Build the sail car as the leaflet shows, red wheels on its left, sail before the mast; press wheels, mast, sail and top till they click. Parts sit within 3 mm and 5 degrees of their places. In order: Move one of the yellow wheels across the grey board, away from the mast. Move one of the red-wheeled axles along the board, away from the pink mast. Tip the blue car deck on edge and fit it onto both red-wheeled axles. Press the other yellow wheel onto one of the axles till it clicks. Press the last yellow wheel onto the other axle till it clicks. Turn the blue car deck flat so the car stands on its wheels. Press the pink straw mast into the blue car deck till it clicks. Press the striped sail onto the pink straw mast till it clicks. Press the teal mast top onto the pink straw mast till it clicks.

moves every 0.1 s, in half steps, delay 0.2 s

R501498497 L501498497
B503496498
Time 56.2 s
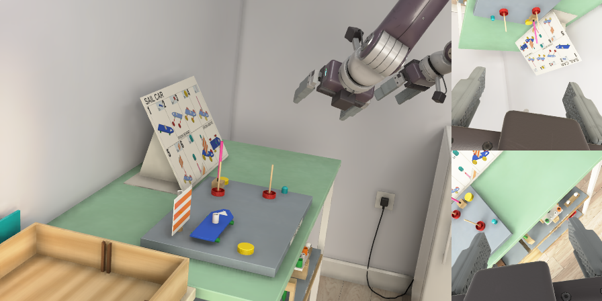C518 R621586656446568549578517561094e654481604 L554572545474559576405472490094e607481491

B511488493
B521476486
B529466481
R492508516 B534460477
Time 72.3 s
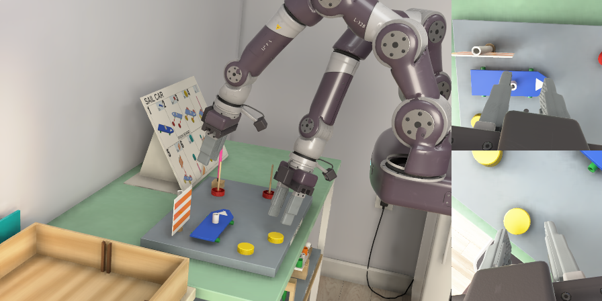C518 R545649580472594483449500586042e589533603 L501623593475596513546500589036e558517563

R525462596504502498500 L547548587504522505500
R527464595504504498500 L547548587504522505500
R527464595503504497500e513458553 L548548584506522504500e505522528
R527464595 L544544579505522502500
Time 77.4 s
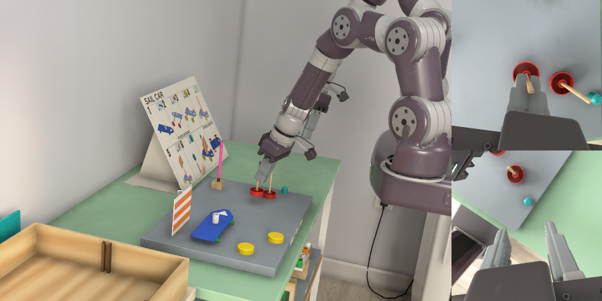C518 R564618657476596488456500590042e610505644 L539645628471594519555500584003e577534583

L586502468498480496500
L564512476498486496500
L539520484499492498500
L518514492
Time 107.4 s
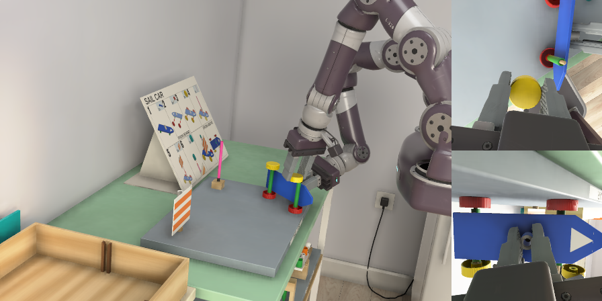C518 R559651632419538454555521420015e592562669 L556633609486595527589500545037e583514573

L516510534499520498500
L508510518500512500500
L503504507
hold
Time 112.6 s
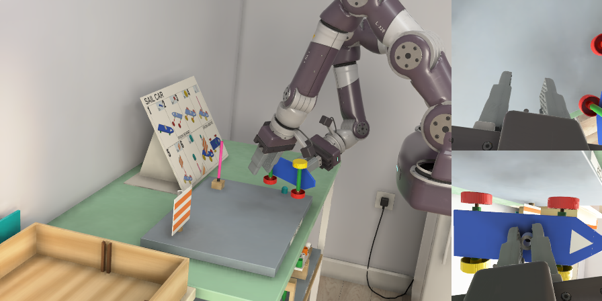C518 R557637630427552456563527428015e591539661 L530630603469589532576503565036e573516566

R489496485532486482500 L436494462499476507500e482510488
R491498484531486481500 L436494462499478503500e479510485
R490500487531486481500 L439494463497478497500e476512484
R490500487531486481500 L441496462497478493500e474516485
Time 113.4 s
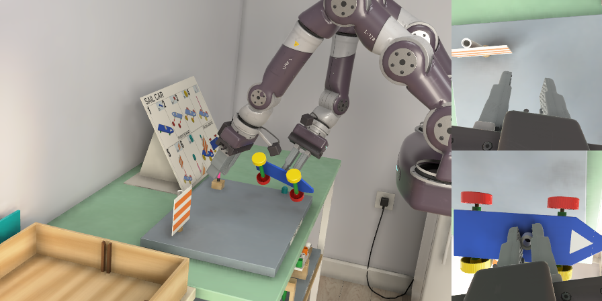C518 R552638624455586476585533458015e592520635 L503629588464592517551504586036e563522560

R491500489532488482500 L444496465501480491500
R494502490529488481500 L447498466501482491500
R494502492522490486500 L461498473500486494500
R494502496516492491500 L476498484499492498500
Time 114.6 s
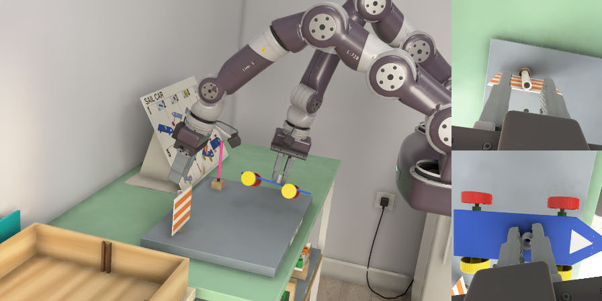C518 R547640619483598513598518490015e589521616 L484629576472595510531500595036e553532554

R490520491532486482500
R491522493525488487500
R493526494518492490500
R497522497511496495500
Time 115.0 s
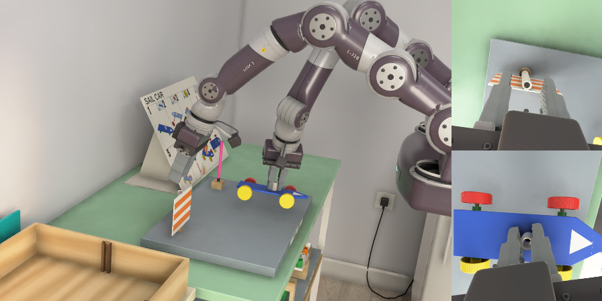C518 R544645617495594534600505503015e584530607 L484629576472595510531500595036e553532554

hold
R503500501500498500500
hold
hold
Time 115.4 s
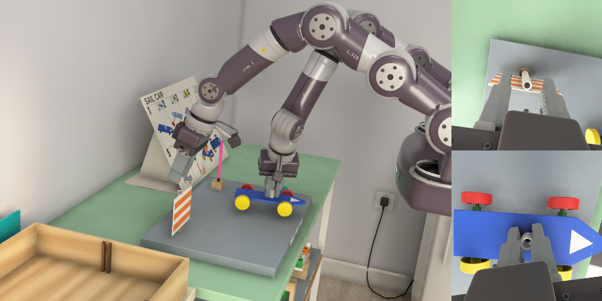C518 R543648617497592540600501507015e581537603 L484629576472595510532500595036e553532554

hold
hold
R503498503 L502498504
hold
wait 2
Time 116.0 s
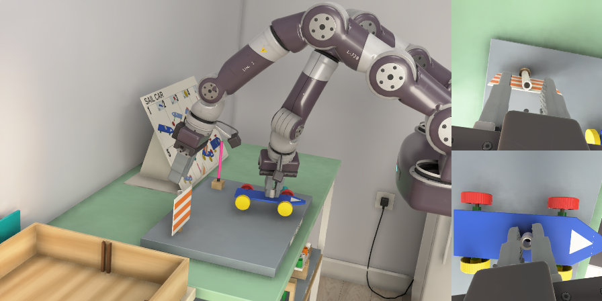C518 R543648617497592540600501507015e581537603 L483629577472595510532500595036e553532554

L504518505
R502500499 L503538507
R502510499500496500500 L500544506
R501520502502494499500 L499540503502498499500
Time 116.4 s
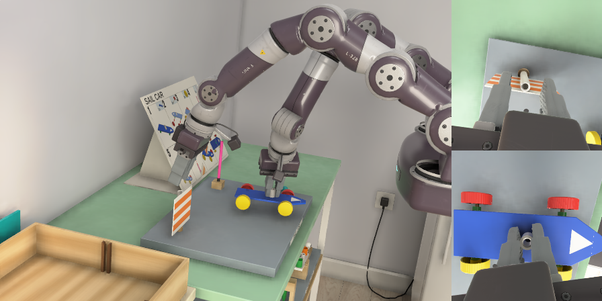C518 R543649617497592540600501507015e581537603 L484633577472595510532500595036e552535555

R503518501 L499528503
R503512501500498500500 L501518502
R503506501 L503508501
R504502500
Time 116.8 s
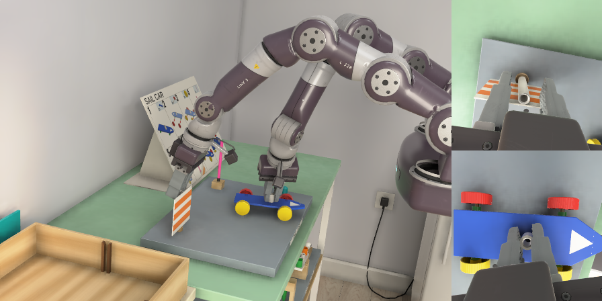C518 R543652617496591540600500510015e580540603 L483641578472595510531499595036e550540556

hold
R503502501500500500521 L502498499498500501464
hold
hold
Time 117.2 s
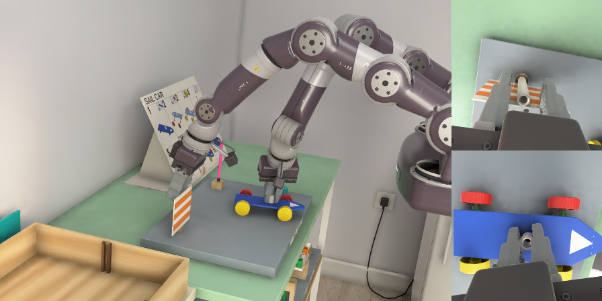C518 R543652617496592540600500510015e580540603 L483641578472595510531499595034e550540556

hold
hold
hold
R505478491
R505458485
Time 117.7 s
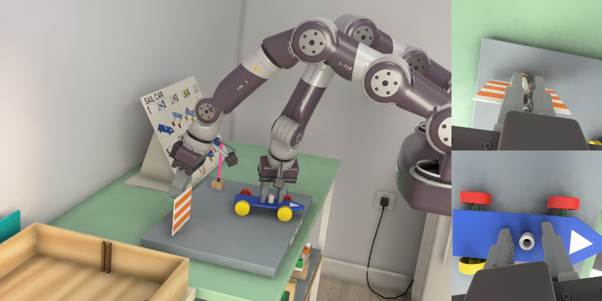C518 R543653617496592540600500510036e580540603 L483641578472595510531500595012e550540556

R500454489497494497500
R496464500493486494500
R490478517488478492500
R487490531485472489500
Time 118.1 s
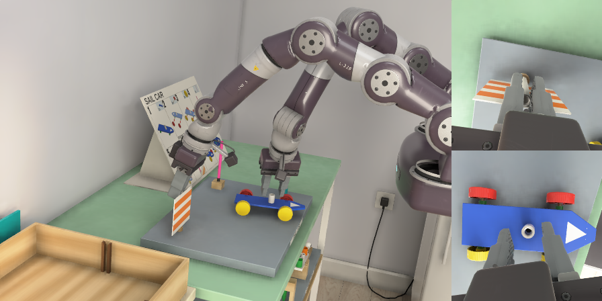C518 R543646615496592539599500512036e582535602 L483641578472595510531500595012e550540556

R485494537485470491500
R482496536484470494500
R484496535485468495500 L503498501
R484494535488466498500
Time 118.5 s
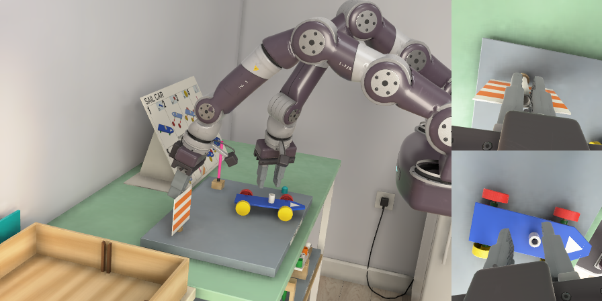C518 R539643621495596527594495534036e582531613 L483641578472595509531500595012e550540556

R484494535490466502500
R482494536491466504500
R482494536493466505500
R482494536496466506500
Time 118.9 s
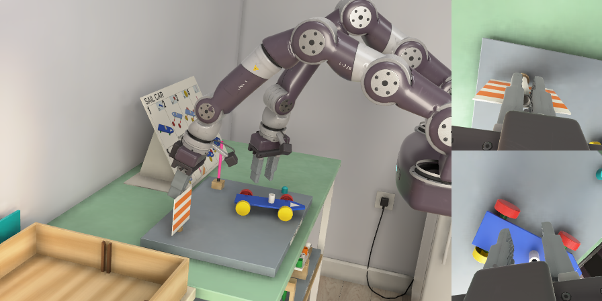C518 R535642629490598517582499557036e582529621 L483641578472595509531500595012e550540556

R482496536499466507500
R482494534499464509500
R482494534501464508500
R482494536504466509500
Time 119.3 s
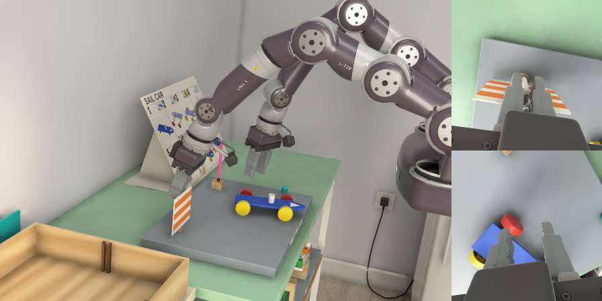C518 R532642636484598511567503574036e583529626 L483641578472595509531500595012e550540556

R482494536506468510500
R484494535506468510500
R483494533509468511500
R484494530511470511500
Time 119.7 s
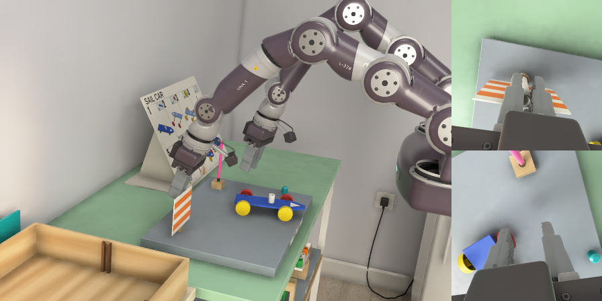C518 R527641643475596508546505589036e583529632 L483641578472595509531500595012e550540556

R488494524508476508500
R492496518507484506500
R498496510504492505500
R502498504
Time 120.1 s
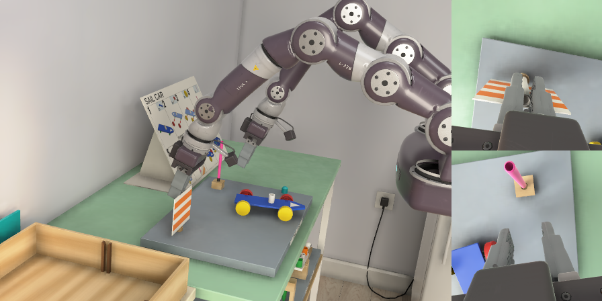C518 R524640650467594507525501597036e584530637 L483641578472595509531500595012e550540556

hold
hold
R502498499
hold
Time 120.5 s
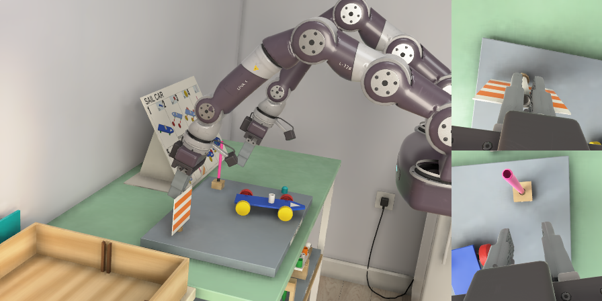C518 R523640651464593508522500598036e584530637 L483641578472595509531500595012e550540556

R503498497
hold
R501498497500498500500
hold
hold
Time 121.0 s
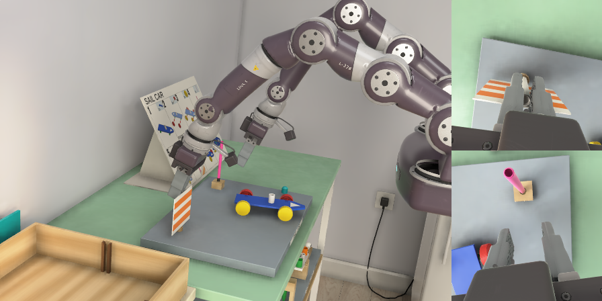C518 R523640651464593508521500598036e584530637 L483641578472595509531500595012e550540556

hold
R481508506
R457518511
R453524511
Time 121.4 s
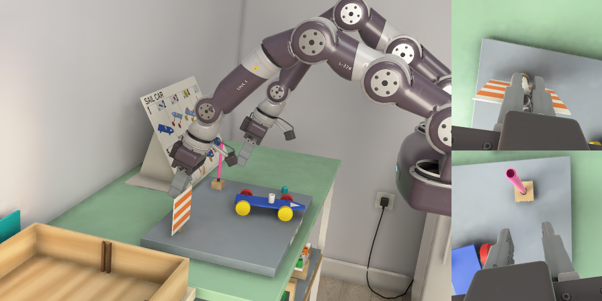C518 R521640651464593508521500598036e583531637 L483641578472595509531500595012e550540556

R458520509500502500500
R468514507
R478508505
R490502502
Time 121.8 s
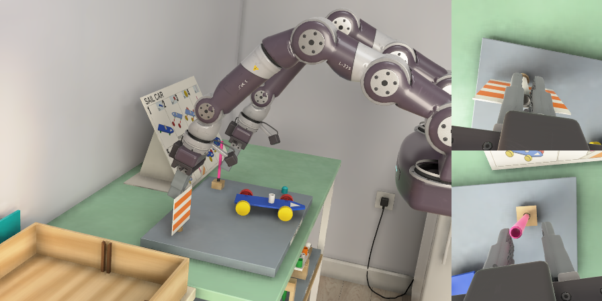C518 R512645653465594508522500598036e578540638 L483641578472595509531500595012e550540556

hold
R502498499
R502498499500500500464
hold
hold
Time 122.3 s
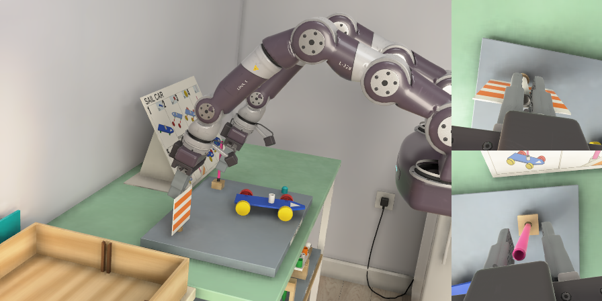C518 R510646654465593508522500598036e578541638 L483641578472595509531500595012e550540556

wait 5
R503498501
hold
hold
hold
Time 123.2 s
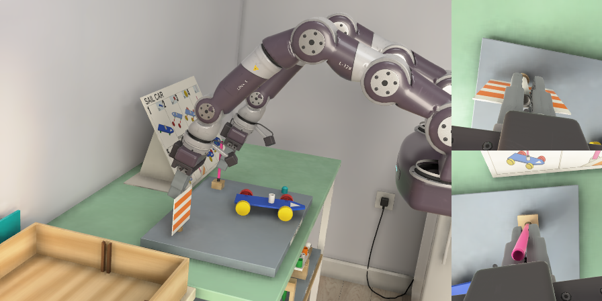C518 R510646654465593508522500598007e578541638 L483641578472595509531500595012e550540556

R503476501
R506454498
R516452487500498500500
R529460471
R545468451500496500500
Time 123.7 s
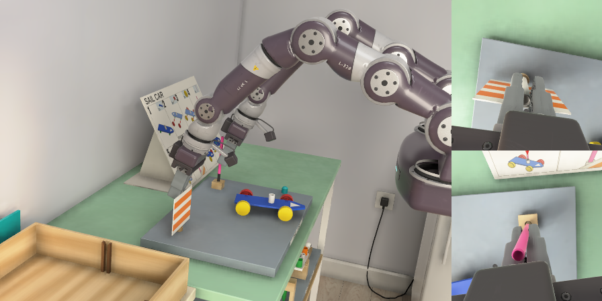C518 R511640653465593508521500598007e580535637 L483641578472595509531500595012e550540556

R560476436499494498500
R568480428499492498500
R571482425499494498500
R571480425499494498500
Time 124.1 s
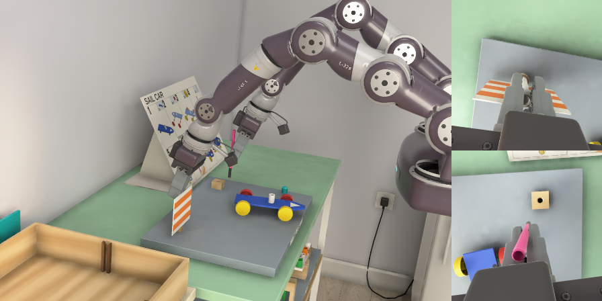C518 R521634642464593507518500598007e586524631 L483641578472595509531500595012e550540556

R569480426499494498500
R569484426499494498500
R568490428500494500500
R554504447500494500500e531498470
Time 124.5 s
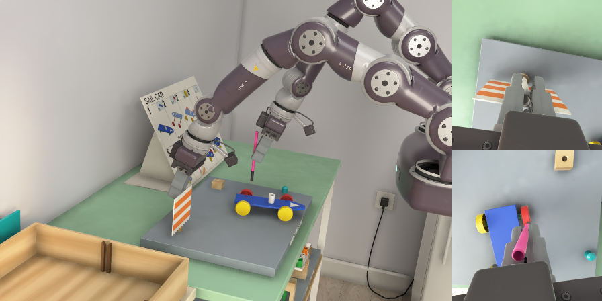C518 R533629628464593505514500599007e592517624 L483641578472595509531500595012e550540556

R538516467e508506484
R517514484e501508491 L501498502e500502500
R507506495
hold
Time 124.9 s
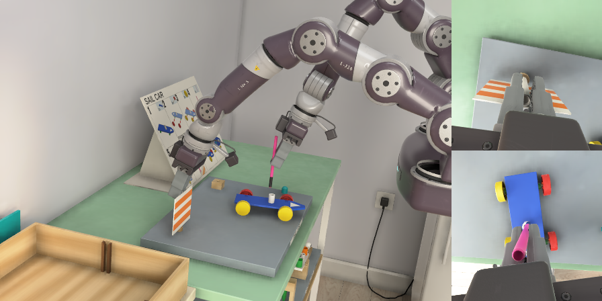C518 R544629616464593504510500599007e599515617 L483641578471595509531500595012e550540556

hold
R504508500498502501500
R504518500499504503500
R504518500499504503500
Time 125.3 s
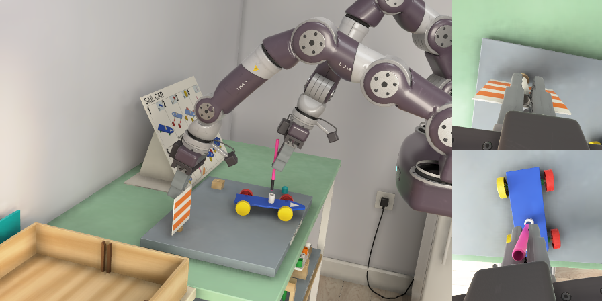C518 R544630616465593504510500599007e600516617 L483641578472595509531500595012e550540556

R504514500
hold
R503502501
hold
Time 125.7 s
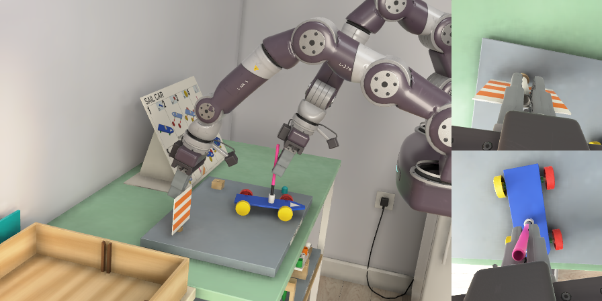C518 R545634616464593504513501599007e601520617 L483641578472595509531500595012e550540556

hold
R503512501
R503526501
R503524501
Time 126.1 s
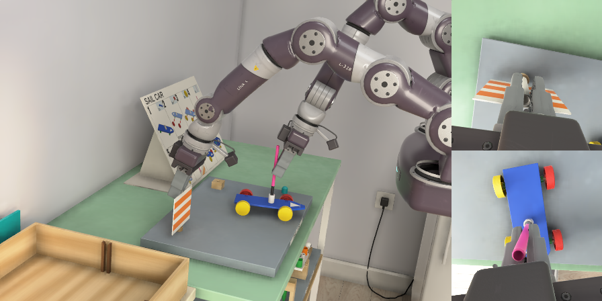C518 R545634616464593504513501599007e601521617 L483641578472595509531500595012e550540556

R502516499
R504518500
R504522500
R504522500
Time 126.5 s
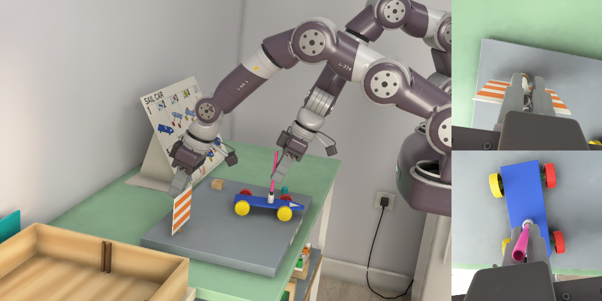C518 R544639616463593504513501599007e601525617 L483641578472595509531500595012e550540556

hold
R507512501
R507504501
R504494500
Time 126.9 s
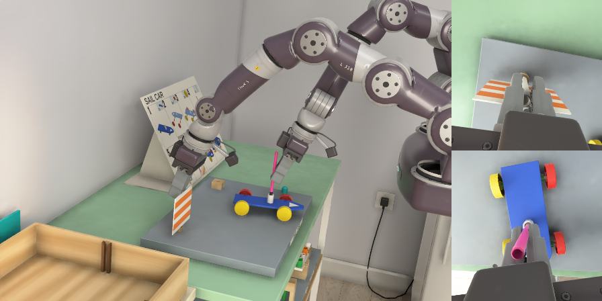C518 R544639616462592504513501599007e602526617 L483641578471595509531500595012e550540556

R504488500
R504488500
hold
hold
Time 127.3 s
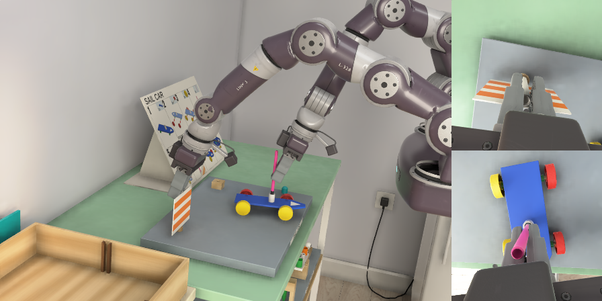C518 R545638616464593504512501599007e601524617 L483641578472596509531500595012e550540556

hold
hold
R503504501
R503510501500500500523
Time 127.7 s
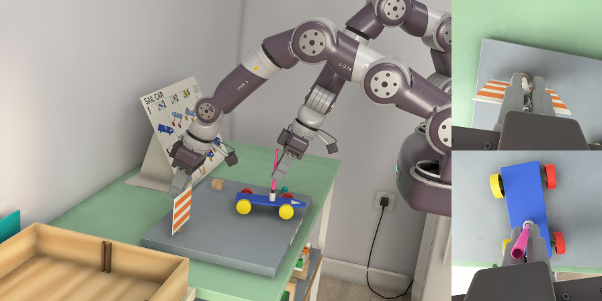C518 R545637616464593504513501599007e601523617 L483641578472595509531500595012e550540556

hold
hold
hold
R504498500 L503494501
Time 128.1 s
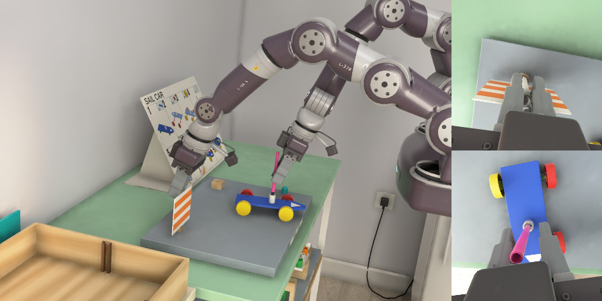C518 R545639616464593504513501599030e601524617 L483641578472595509531500595012e550540556

R521486498 L503474501
R538474497500500500510 L503452501
R545466505502500499500 L504438500
R540466518506498498500 L504438500
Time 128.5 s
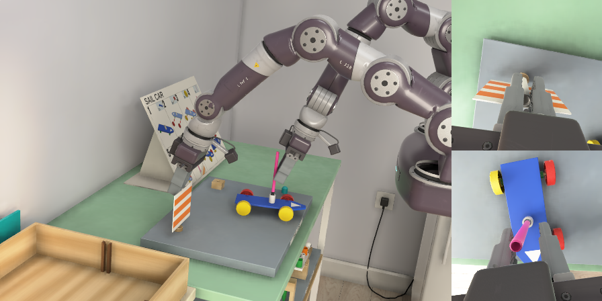C518 R548636615464593504512501599030e605522617 L483636578472595509531500595012e551537556

R525466548513494495500 L512442508
R512466575520490492500 L524448516502498499500
R510466591523490488500 L547454530500496500500
R517464597522490484500 L571458544499494498500
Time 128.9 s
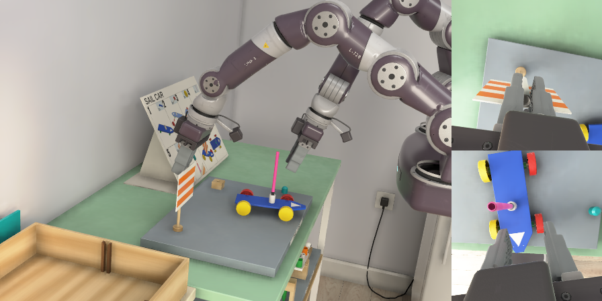C518 R554629622466594509509494599040e608516619 L485625579471595510530499595012e555531555

R525462596516488480500 L583458552499494498500
R530462594510486478500 L585458553501494497500
R533462590504486479500 L585458553501492497500
R535458583496484480500 L585460553499492498500
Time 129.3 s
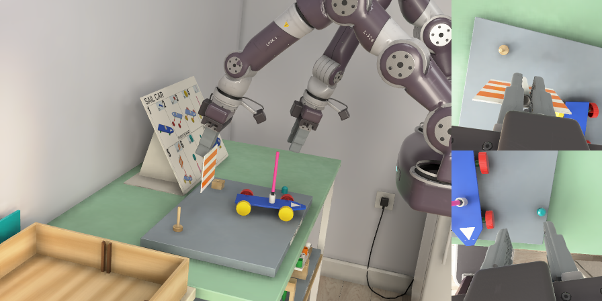C518 R558621643476595518498481598040e607507626 L499616588471595508526500596012e565520559

R534454577486480486500 L587460553499492498500
R531454569480476493500 L587458553501494497500
R524456557479476502500 L585458553501494497500
R515458546482478508500 L584460551499492498500
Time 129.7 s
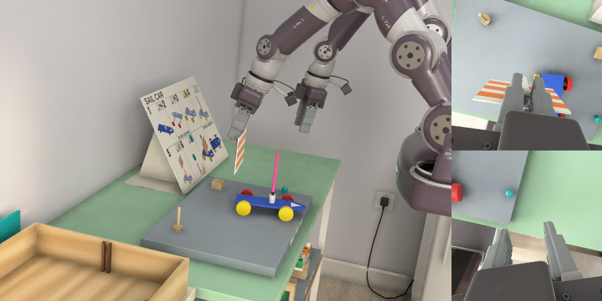C518 R566611662485599506480491598040e616502639 L520606601470595506520500598012e581509563

R508466534485484511500 L582462550499492498500
R505476522490490508500 L578466546501494497500
R503486512496494506500 L560482535501496497500
L540500522502496499500
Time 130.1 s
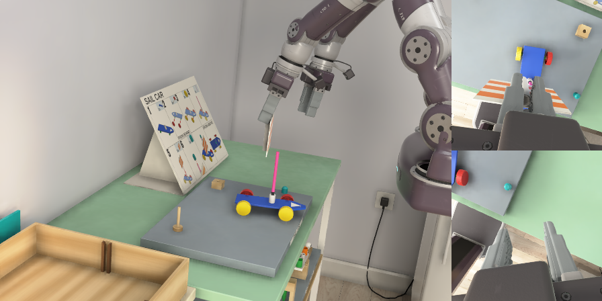C518 R568604670479597492468500595040e621501644 L537597612470595504515500599012e592505565

L519506509
hold
L502498499
hold
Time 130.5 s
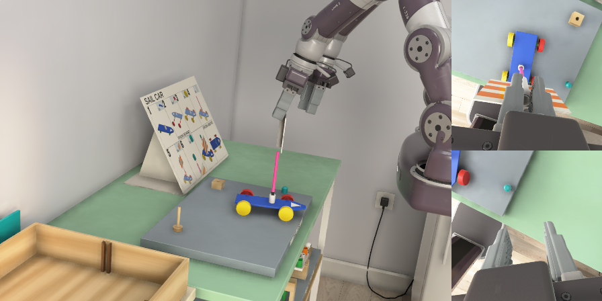C518 R568604671478597492467500594040e622501644 L542598615471596504513500599012e594504567

hold
R501498497
R500498496 L502500495
hold
L500498496
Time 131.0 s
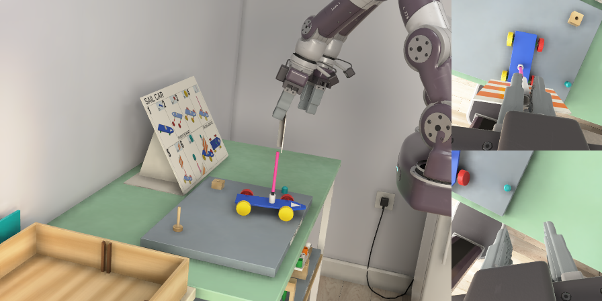C518 R568604671478597492467500594040e622501644 L542598615471596504513500599012e594504567

hold
hold
L501508497497500499500
L499518498
L499520498
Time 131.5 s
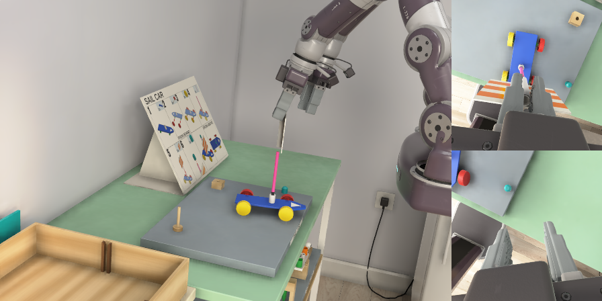C518 R568604671478597492467500594040e622501644 L542598615471596504513500599012e594504566

L501514497
L503508497
hold
L501498497
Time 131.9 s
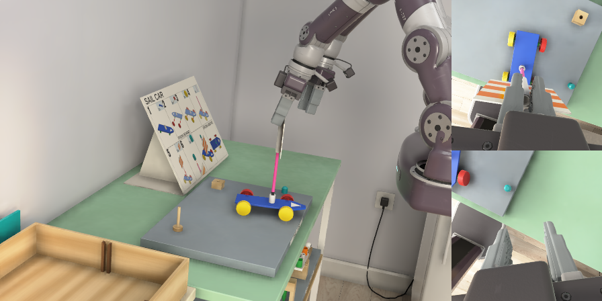C518 R568604671478597492467500594040e622501644 L542602615471596503513501599012e593506568

hold
hold
hold
L501522497
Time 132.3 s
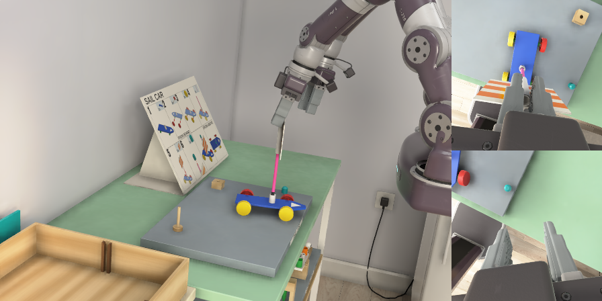C518 R568604671478597492467500594040e622501644 L542602615471596503513501599012e593506568

L501544497
L501556497
L501560497
L502562499
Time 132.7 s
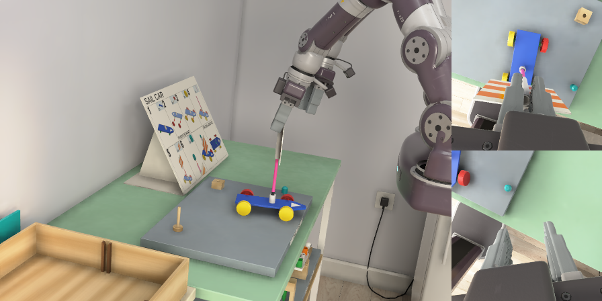C518 R568604671478597492467500594040e622501644 L542609615471596503513501599012e590509572

R502500495500502500493 L504562498
R499512487500510500500 L504558498
R495524478501520502500 L503556497
R491542469502528504500 L501544497
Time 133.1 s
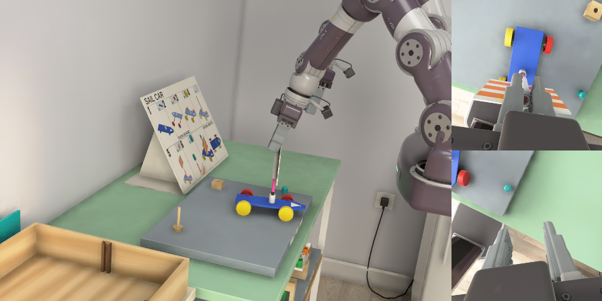C518 R568604670478597492469500595033e621501644 L542623615471596502513501599012e586516578

R490556465500532504500 L501528497
R489566463500534504500 L501522497
R489572463500534506500 L503520497
R491570469500530506500 L501520497
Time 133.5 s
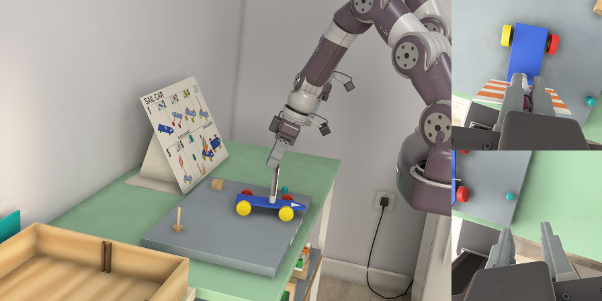C518 R565615664474597497490500599033e614504644 L542631615471596503513501599012e584520581

R492564475502528504500
R492560480501526502500
R493566477501524502500 L498510496
R494570476502522504500 L500502496
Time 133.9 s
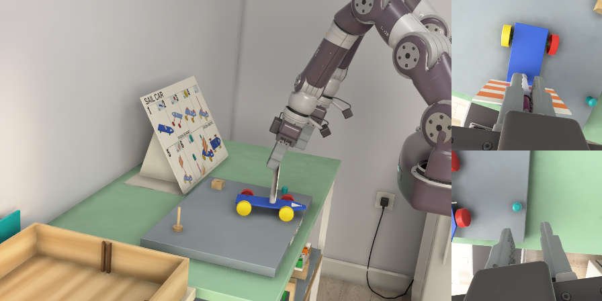C518 R564628658472596503510499599033e607511643 L542631615471596503513501599013e584520581

R495564478500520504500 L501494497
R499550481500516504500 L501486497
R501528487501510502500 L501484497
R501508493
